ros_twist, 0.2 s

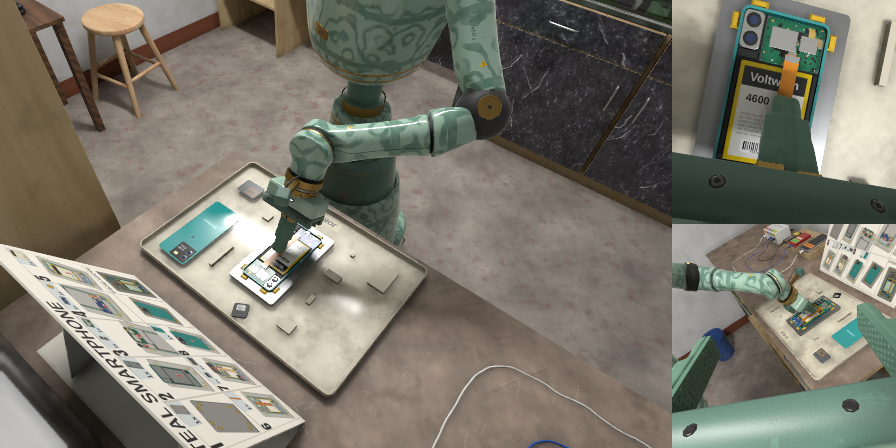R 405 -69 436, 4 95 -30, 99 -7 -10, 110. L 450 397 43, 45 19 -87, 38 -93 0, 0. Camera 662 890 748, -36 -53 -77, -86 50 6

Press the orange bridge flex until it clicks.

right_twist: {linear: {x: 0.000, y: 0.000, z: 0.000}, angular: {x: 0.00, y: 0.00, z: 0.00}}
right_gripper: {position: 0.110}
left_twist: {linear: {x: -0.003, y: -0.001, z: -0.017}, angular: {x: 0.00, y: 0.00, z: 0.00}}
left_gripper: {position: 0.000}
